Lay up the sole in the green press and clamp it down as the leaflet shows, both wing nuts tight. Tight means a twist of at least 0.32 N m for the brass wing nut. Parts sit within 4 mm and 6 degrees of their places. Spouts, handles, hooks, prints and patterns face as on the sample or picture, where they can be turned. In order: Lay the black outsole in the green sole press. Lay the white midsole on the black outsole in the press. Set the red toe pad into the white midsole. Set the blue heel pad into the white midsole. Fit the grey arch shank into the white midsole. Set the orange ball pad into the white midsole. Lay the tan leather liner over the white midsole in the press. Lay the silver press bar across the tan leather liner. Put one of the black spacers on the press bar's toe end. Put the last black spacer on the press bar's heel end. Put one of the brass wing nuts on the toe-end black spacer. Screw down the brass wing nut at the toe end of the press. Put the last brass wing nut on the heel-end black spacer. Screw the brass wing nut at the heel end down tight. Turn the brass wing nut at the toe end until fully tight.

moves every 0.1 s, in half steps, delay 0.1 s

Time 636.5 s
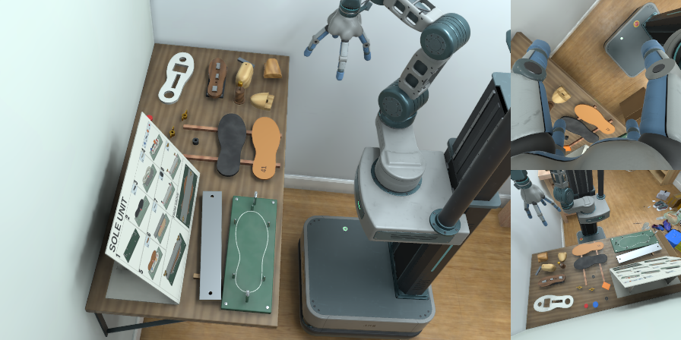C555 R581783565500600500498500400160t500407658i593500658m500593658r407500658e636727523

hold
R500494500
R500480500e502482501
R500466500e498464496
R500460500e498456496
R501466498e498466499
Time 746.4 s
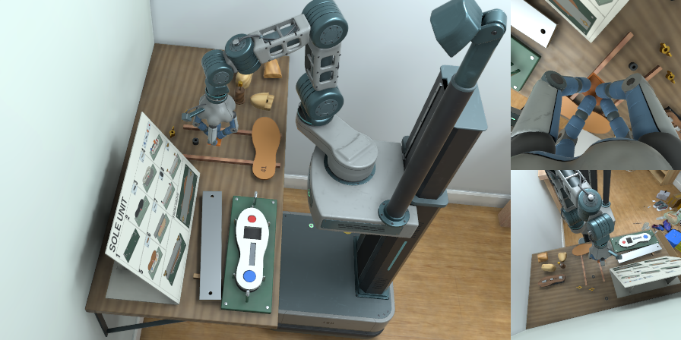C555 R493807498499600500509500600028t500476657i513500652m500523657r487500652e558719520

R597486425500440497500
R584492422500440497500
R570498420500440497500
R556504417500440497500
R541508413500438497500
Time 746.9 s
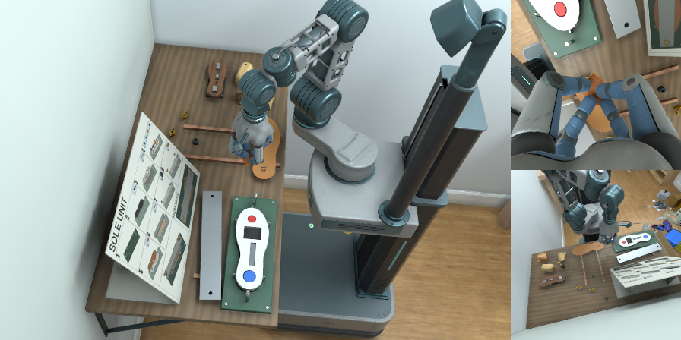C555 R518804476499600500452499588028t500476657i513500652m500523657r487500652e567719525

R526514413500438497500
R511518414498440499500
R499524413500442500500
R490526411500442500500
R488530412498442499500
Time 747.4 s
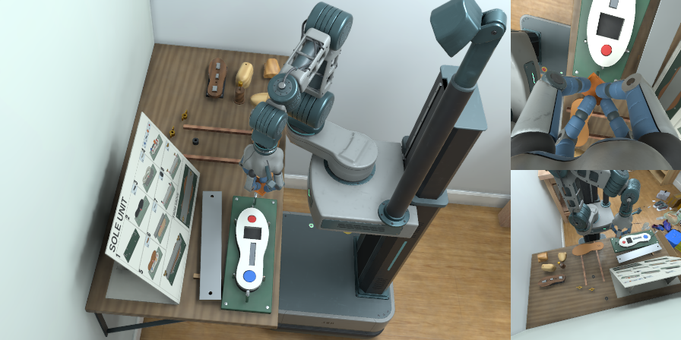C555 R522808456500600501416500554028t500476657i513500652m500523657r487500652e557718514

R488536417498444499500
R491544431499452502500
R492552447499464502500
R495550466497476500500
R498540486e488514479
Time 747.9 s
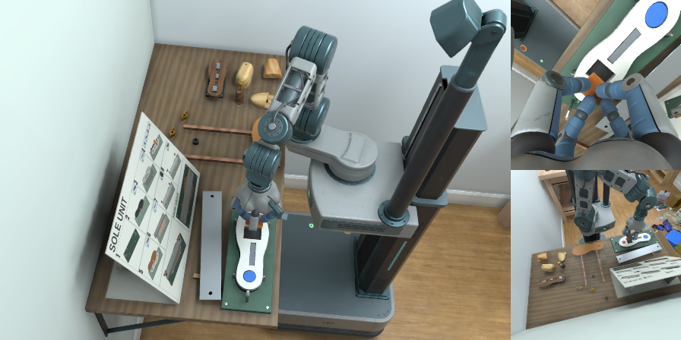C555 R519819436500600501401500511028t500476657i513500652m500523657r487500652e547720493

R500524497
R500510503
hold
hold
hold
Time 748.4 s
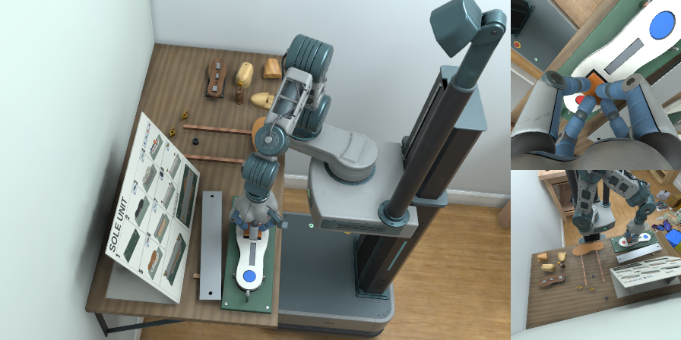C555 R519825434500600500400500506028t500476657i513500652m500523657r487500652e545722490

hold
R500504500
R500508500
R500512500
R500512500
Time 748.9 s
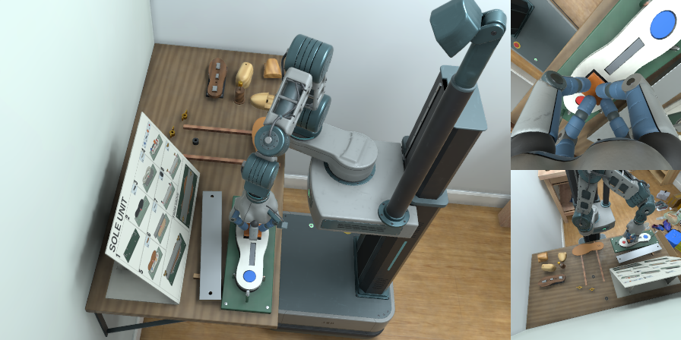C555 R519826434500600500400500506028t500476657i513500652m500523657r487500652e545722489

R500512503
R500510500
R500510500
R500508500
R500508500
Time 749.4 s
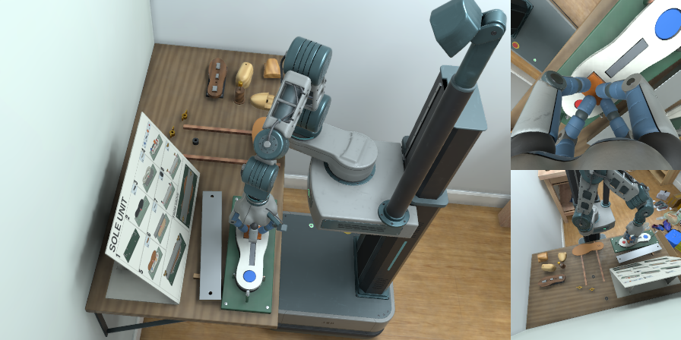C555 R519829434500600500400500506028t500476657i513500652m500523657r487500652e544722488

R500506500
R500504500
hold
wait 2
Rt500505498i503500502m500492496r497500502
Rt500499500i510500504m500499499r490500504
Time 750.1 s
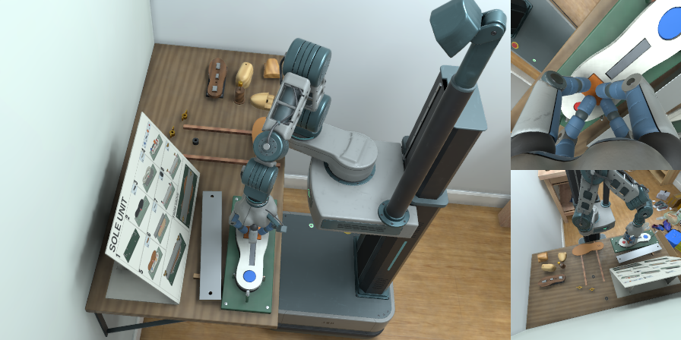C555 R519830434500600500400500506028t500476657i513500652m500523657r487500652e544723487

Rt500494501i516500505m500506500r484500505
Rt500493501i515500504m500507501r485500504
Rm500507501
hold
hold
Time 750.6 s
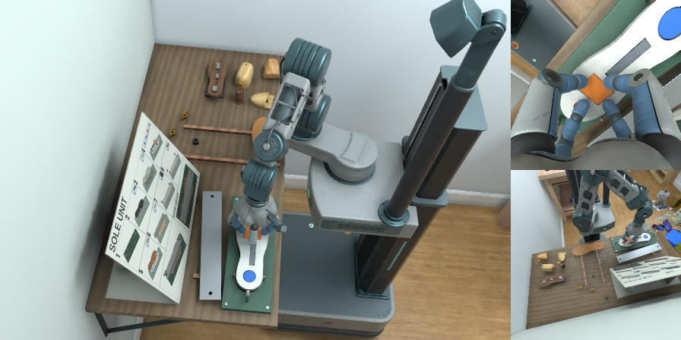C555 R519830434500600500400500506041t500470658i529500657m500529657r471500657e544723487

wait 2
R499492502t500498500i502500500m500502500r498500500
R497484500
R487478501r498500500
R478480499
R476486500
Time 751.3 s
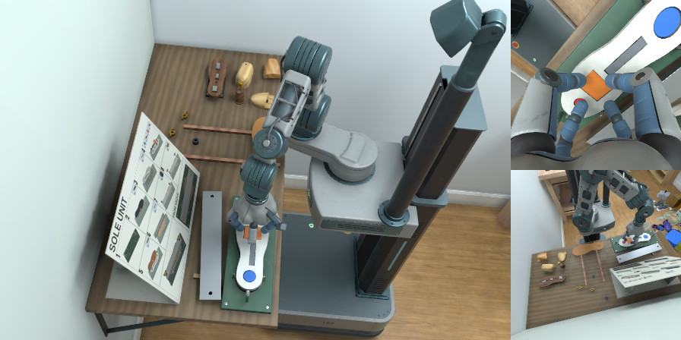C555 R518827434500600500400500506045t500467658i532500658m500532658r468500658e544722489

R482492501
R490496500
hold
hold
hold
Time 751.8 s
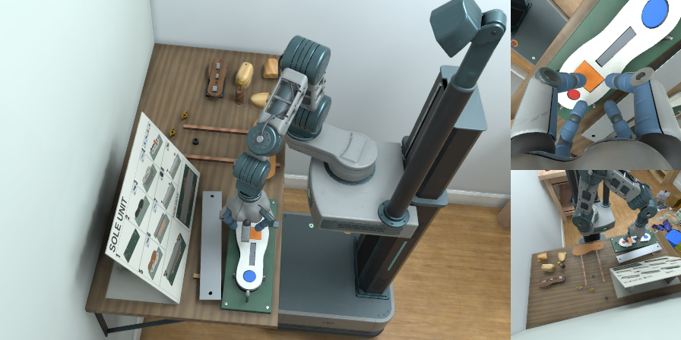C555 R514825434500600500400500506046t500467658i532500658m500532658r468500658e543722489

Rt500497501i505500502m500503501r495500501
Rt500483504i521500504m500518504r479500504
Rt500463505i554500502m500540505r446500502
Rt500450500i578500486m500549501r422500486
Rt500456495i565500482m500546496r435500482
Ri538500483r462500483
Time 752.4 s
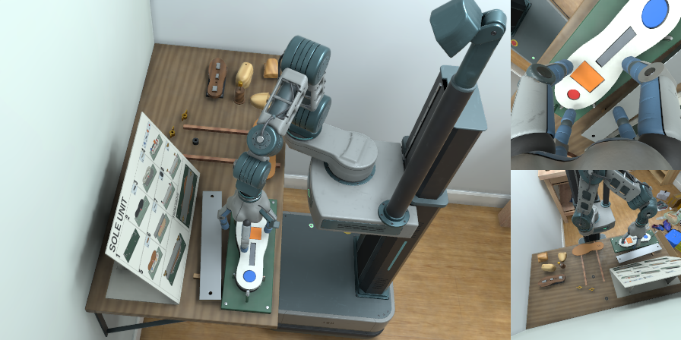C555 R514825434500600500400500506113t500433663i578500662m500565663r422500662e543722489

Ri515500491r483500489
Ri512500491r489500492
Ri509500492r492500494
R500496500t500512500m500489499r494500495
R500486503
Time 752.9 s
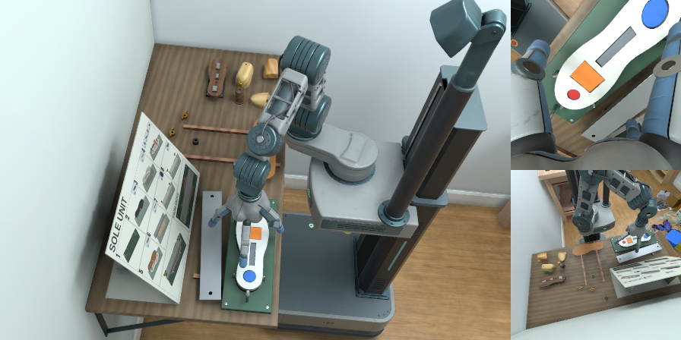C555 R514825434500600500400500506160t500407657i621500641m500593658r379500641e543722489

R502480514t500512500m500489499
R506478529500498500500t500511500m500490500
R510480547t500512500m500488500
R513484564t500511500m500488500
R515486578t500511500m500489500
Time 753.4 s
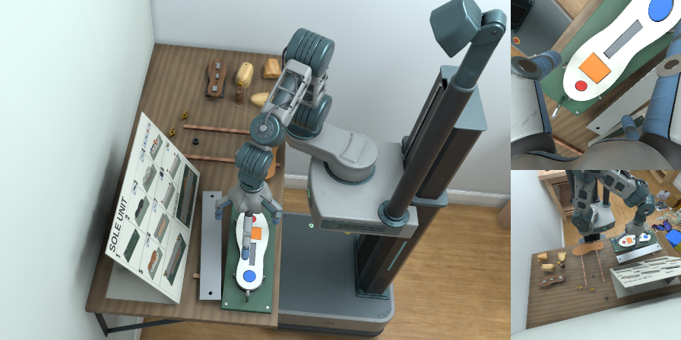C555 R515821440500600499400500505131t500426658i624500638m500577658r376500639e546721495

R517486589500498500500t500511500m500489500
R518488595t500511500m500488500
R520492599503498500500t500504500m500489500
R520498599t500505500m500495500
R518502597501498498500t500501500m500500499
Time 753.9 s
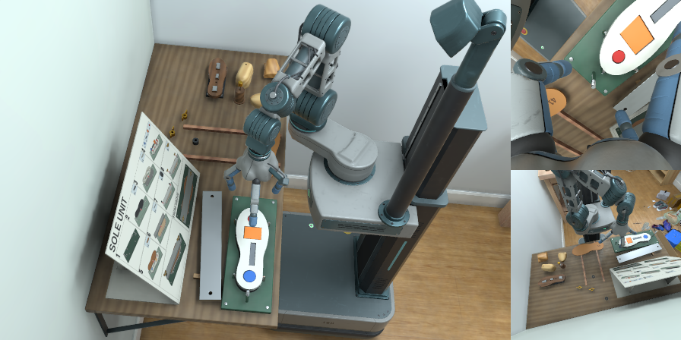C555 R520817463500600499400500504099t500442658i624500638m500560658r376500639e558719515

R518504597t500507499i499500501m500492499r501500500
R518508597501498498500t500501500i500500499m500499500r500500499
R518512597t500509499i499500501m500486499r502500502
R518514597502498501500t500498500i501500499m500501500r499500499
R518516590m500502500
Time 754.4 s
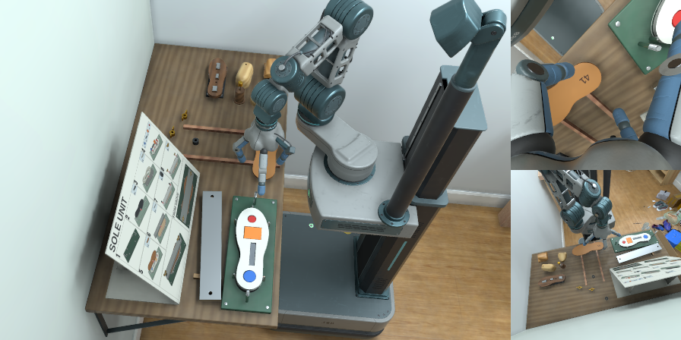C555 R525819489500600499400500502088t500447657i623500639m500554657r377500639e574720530

R517514582
R512512568501498498500
R512512555e523488489
R508510540e515490489
R504506528e513496489
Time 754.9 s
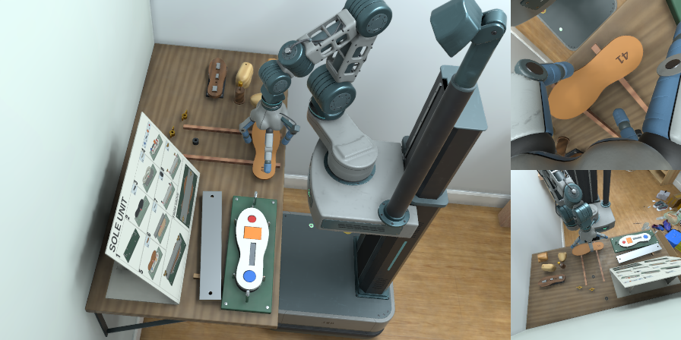C555 R529823510500600499400500500092t500444657i624500638m500555657r376500638e586719533

R503504517e511500491
R502502507e507500490
Re503496490
Re501496488
Re501496488
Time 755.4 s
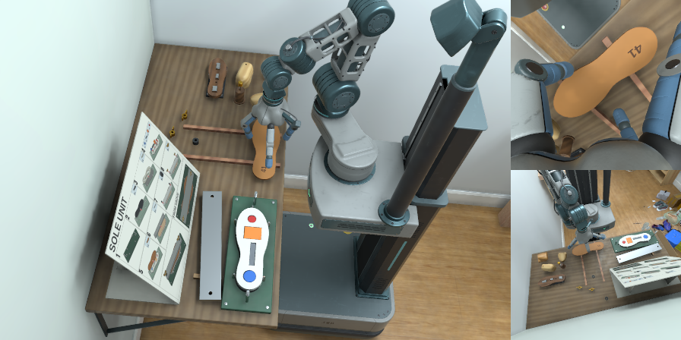C555 R530824514500600499400500500092t500444657i624500638m500555657r376500638e587719533

hold
hold
R500510500
R499524502502500501500
R499538502
R500546500
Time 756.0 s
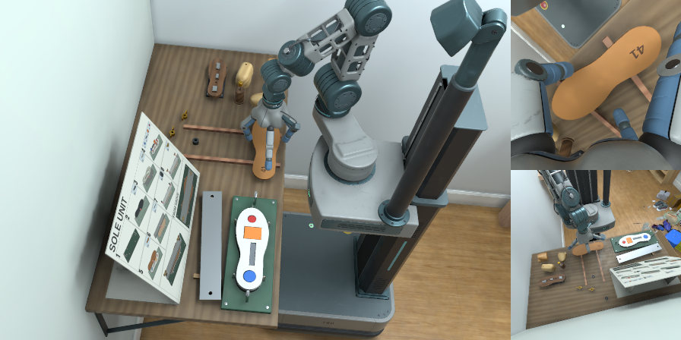C555 R530827514500600500400500500092t500444657i624500638m500555657r376500638e585718532

R500544500
R500534500
R500524500
R500516500
R500508500
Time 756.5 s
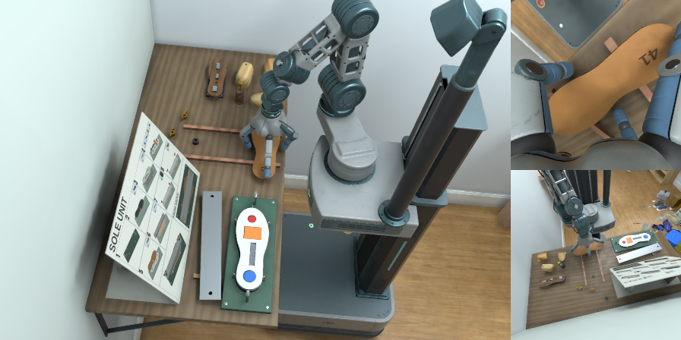C555 R530837514500600500400500500092t500444657i624500638m500555657r376500638e576718529

hold
R500500500
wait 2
Rt500512500m500488500
hold
Rt500512500m500488500
Rt500501500m500488500
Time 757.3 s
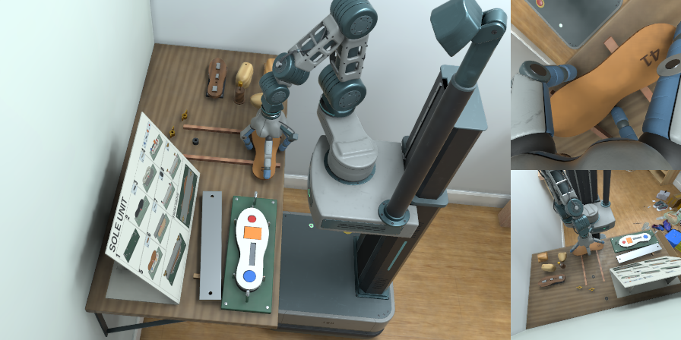C555 R530837514500600500400500500076t500453657i624500638m500548657r376500638e575718529

Rt500507498i498500501m500488497r501500501
Rt500516495i495500504m500476492r504500504
Rt500525492i493500506m500468487r507500506
Ri493500505r507500506
Rt500524493i493500505m500466487r507500506
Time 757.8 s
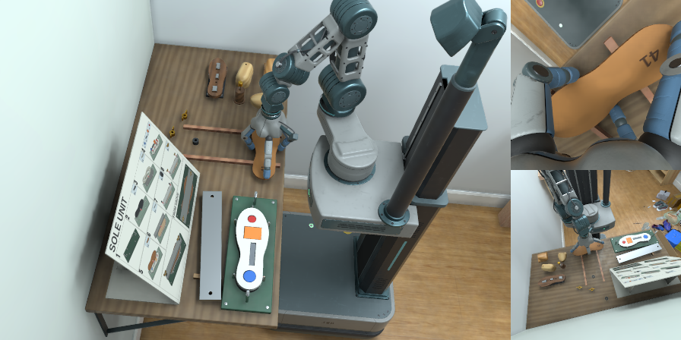C555 R530838514500600500400500500070t500455657i620500641m500544657r379500641e575718529

Ri493500505r507500505
Ri493500505r507500505
Ri493500505r507500505
hold
R500498500i493500505r507500505
R500488500
R500472497
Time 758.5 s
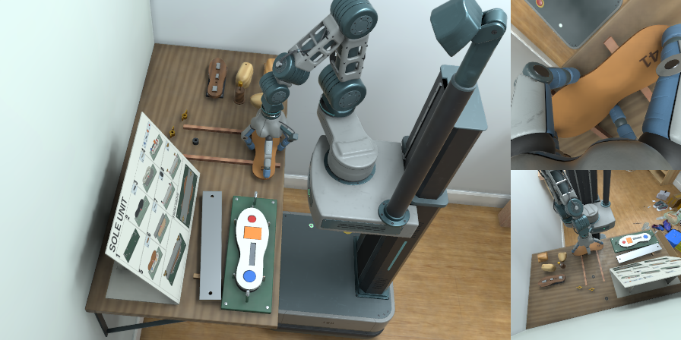C555 R530837514500600500400500500069t500456657i614500646m500544657r386500646e575718529

R498454486
R497440470
R492438440e519500501
R489440413
R488442395
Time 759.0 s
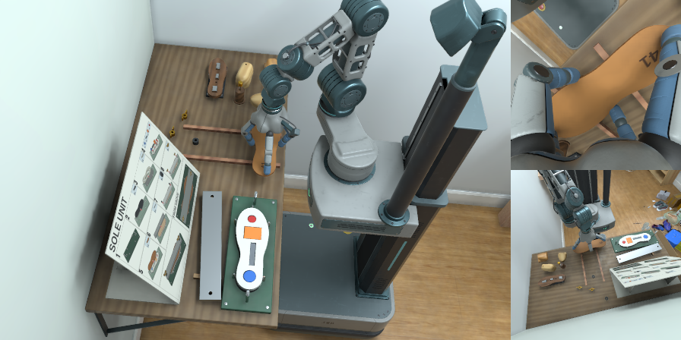C555 R529825507499600500400499500069t500456657i614500646m500544657r386500646e583718531

R485444388
R486448383
R487452382
R484462379
R485472378
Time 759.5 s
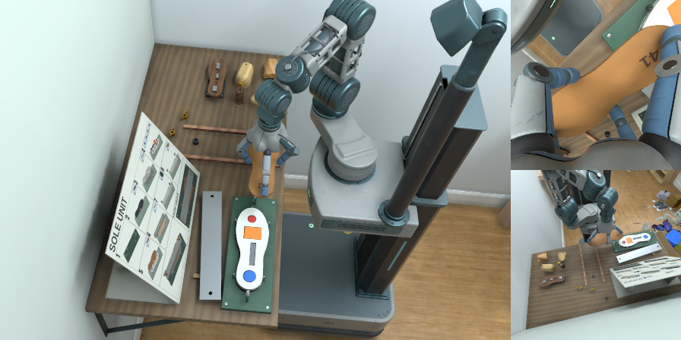C555 R525811478500600501400500501069t500456657i614500646m500544657r386500646e572718526

R486484376
R486496373
R485510375
R485522378
R487538389
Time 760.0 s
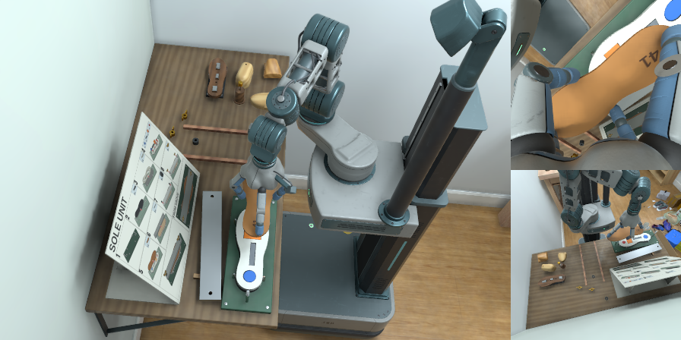C555 R521808445500600501400500501069t500456657i614500646m500544657r386500646e554721504

R488554405e465536415
R490564436
R495564466
R497550488
R498534499
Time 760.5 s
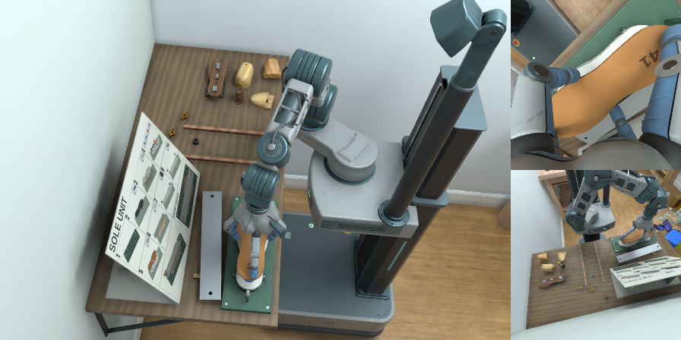C555 R519822423500600501400500500069t500456657i614500646m500544657r386500646e545729484

R499516504
hold
hold
hold
R500500500
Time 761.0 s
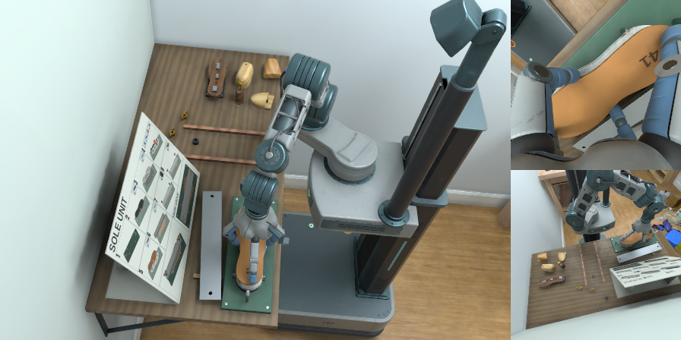C555 R519827423500600500400500500069t500456657i614500646m500544657r386500646e545730483

R500504500500502500500
R500508500
R501510498
R501510498
R500508500
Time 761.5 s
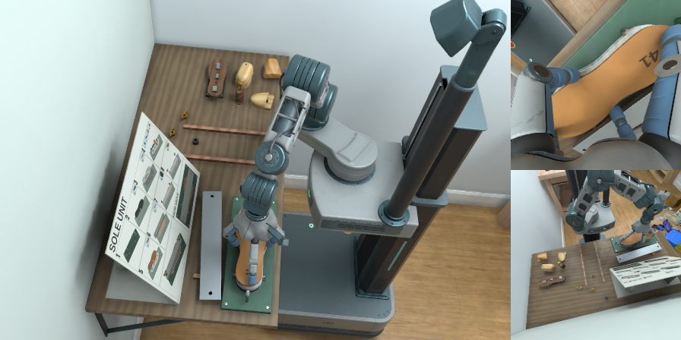C555 R519828423500600500400500501069t500456657i614500646m500544657r386500646e544730482

R500508500
R500510500
R500510500
R500508500
R502508501
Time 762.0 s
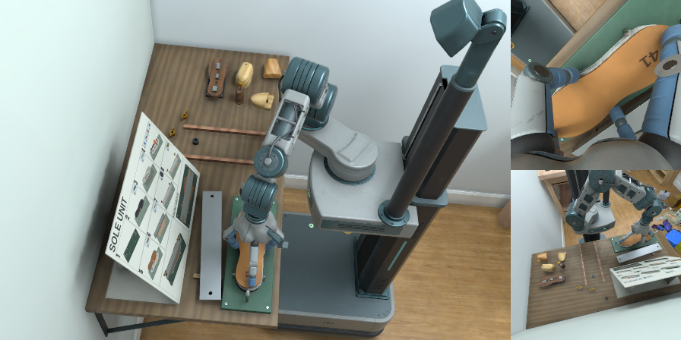C555 R519831423500600500400500501069t500456657i614500646m500544657r386500646e544731481

R502510501
R500510500
R500498500
hold
hold
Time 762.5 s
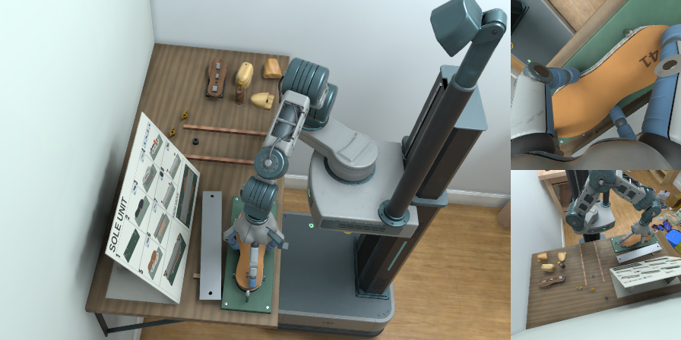C555 R519832423500600500400500501069t500456657i614500646m500544657r386500647e544732480

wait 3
Rt500521494i495500503m500467487r505500503
R499500502t500510498i497500502m500483496r503500502
Rt500499500i500500501m500501500r500500501
Rt500498500m500503500r501500501
Rt500496500m500504500r500500501
Rt500493500i503500498m500507500r498500498
R500502500t500493500i506500495r494500495
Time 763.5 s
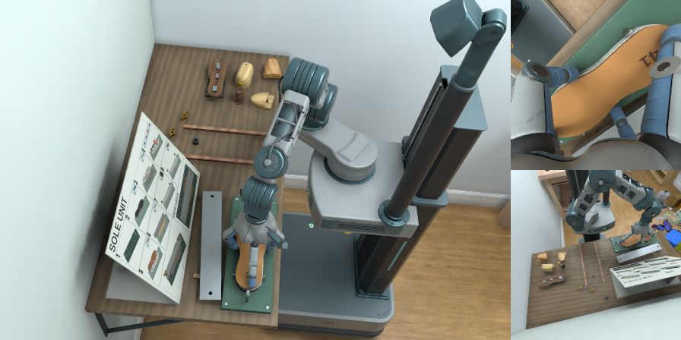C555 R519832423500600500400500501076t500453657i614500646m500548658r386500646e544732481

Rt500496500i507500494m500504500
Ri506500495r494500494
Ri505500495r495500495
hold
hold
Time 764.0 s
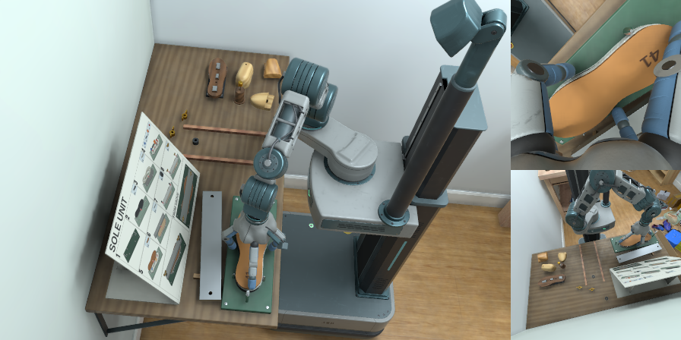C555 R519833423500600500400500501087t500447657i622500640m500553658r378500640e544732480

R500488500t500499501m500502500
R499476502
R493458502t500499500
R486442502
R478424504500498500500
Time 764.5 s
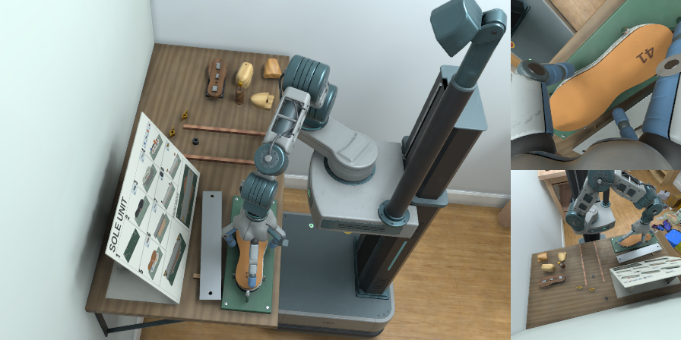C555 R518828423500600500400500501089t500446658i624500638m500554658r376500639e544730482

R470410503
R462400505500498500500
R453406507500496500500t500506500m500494500
R436450510t500512500m500488500
R422504512503496500500t500512500m500488500
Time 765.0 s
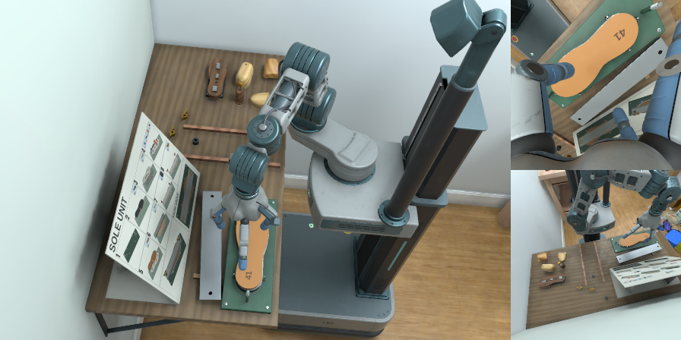C555 R510804425500600499400500499088t500447657i624500638m500554658r376500638e543726488

R427552509t500503500m500495499
R444574506t500509498i498500502m500485496r502500502
R460574503499500502500t500504499i499500500m500493498r500500499
R470562503t500511497i498500502m500483496r502500502e479526487
R480544503t500498501i501500499m500505502r499500499e486522492
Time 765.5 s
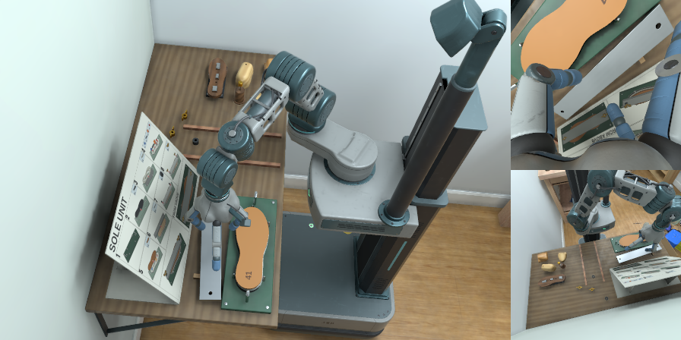C555 R493815427500600501400501497056t500461656i623500639m500536656r377500639e534731482

R489528502
R496514499
hold
hold
hold
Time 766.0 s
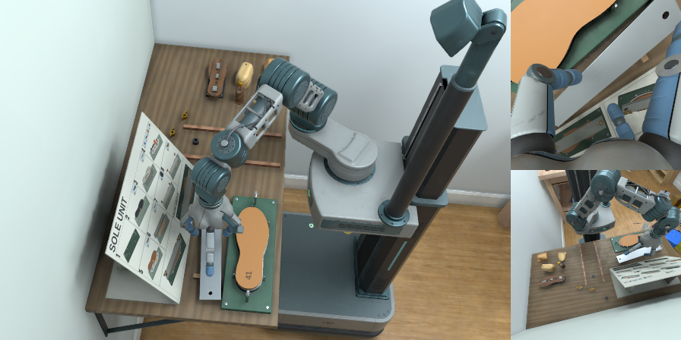C555 R490822427500600500400500497062t500459657i624500639m500541657r376500638e532734481

R500510500
R500524500
R499540502
R499548502
R500544500
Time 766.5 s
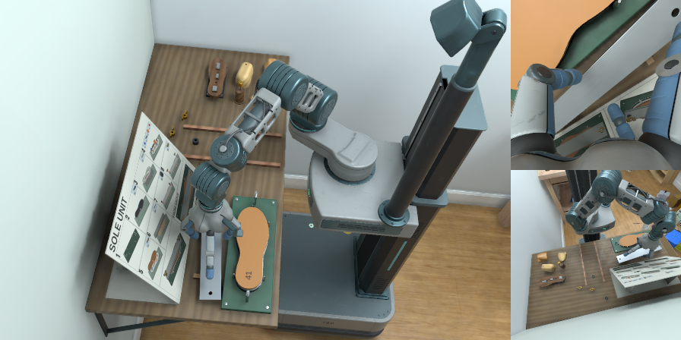C555 R490828427500600500400500497063t500459657i624500639m500541657r376500638e531735480

R500536500
R502526501
R500518500
R500508500
hold
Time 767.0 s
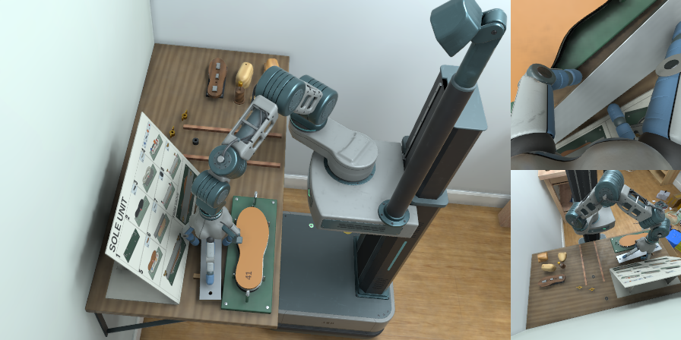C555 R490836427500600500400500497063t500459657i624500639m500541657r376500638e530738478

hold
Rt500505500m500494500
Rt500511500m500488500
Rt500511500m500488500
Rt500498500m500488500
Rt500508496i499500501m500486494r501500501
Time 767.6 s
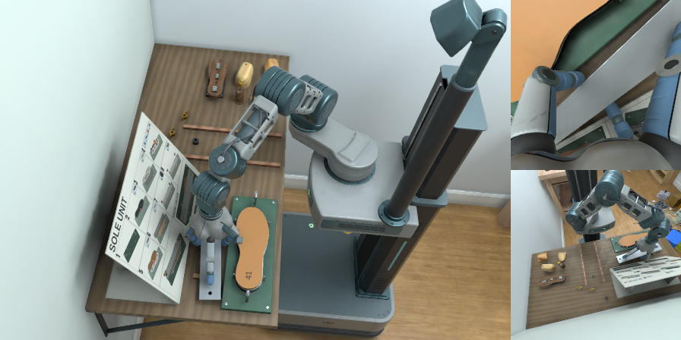C555 R490836427500600500400500497052t500465658i624500639m500536658r376500638e530738478

Rt500518492i496500503m500472486r504500504
Rt500528487i493500506m500465479r507500506
Rt500527488i493500506r508500506
Ri493500505m500464481r507500506
Ri493500505r507500505
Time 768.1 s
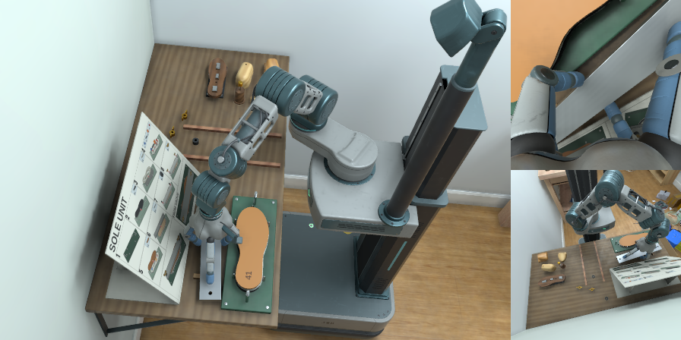C555 R490836427500600500400500497049t500465656i618500643m500533657r382500644e530738478

Ri493500505r507500505
hold
R500492500t500526489i493500505r507500505
R500482500
R506466499
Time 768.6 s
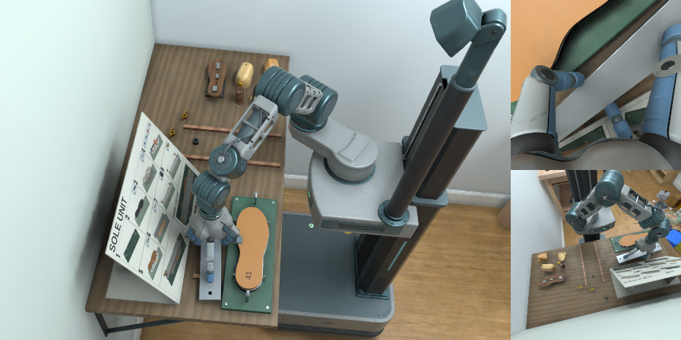C555 R490836427500600500400500497049t500465656i615500646m500533658r386500646e530738478

R514448498
R530432497t500525490i493500505m500463480r507500505
R545420496
R566428494500504500500
R581452490500508500500t500525489r506500504
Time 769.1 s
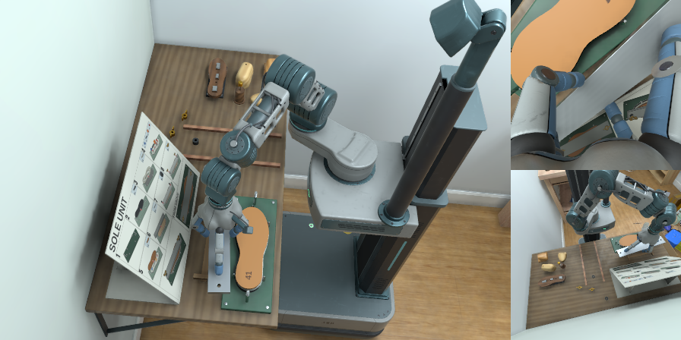C555 R498820426500600500400500497049t500465657i614500646m500534658r386500647e535732482

R584478487501510498500
R574494487501510498500e531496505
R557502490501508498500
R539502494500506500500i493500505m500463479r507500505
R522502496
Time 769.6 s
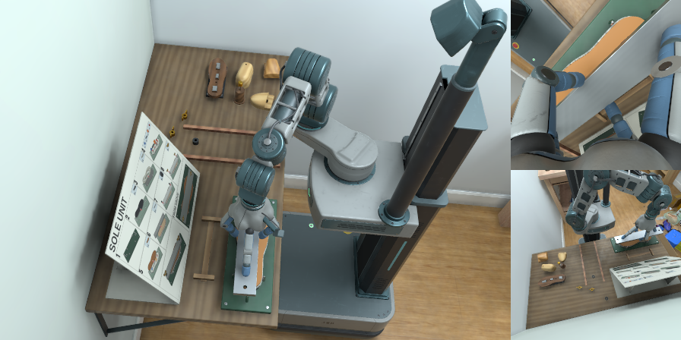C555 R516817423500600501400500506049t500465657i614500646m500533658r386500647e544728485

hold
R502496501498500499500i494500504r505500503
hold
hold
R500498500i493500505r507500505
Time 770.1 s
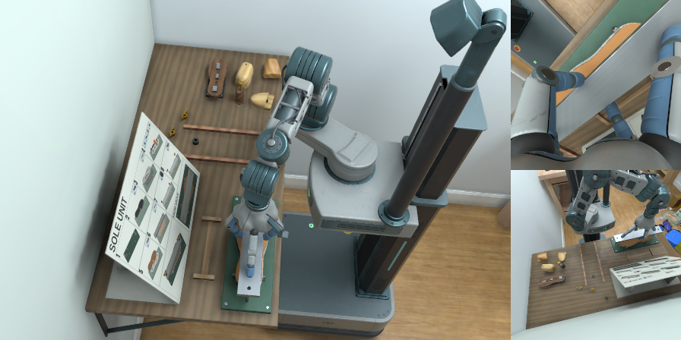C555 R518817423500600500400500507049t500465657i614500647m500533658r386500646e546728485

R500502500
R500506500
R500508500i495500503
R500508500r505500504
R500508500
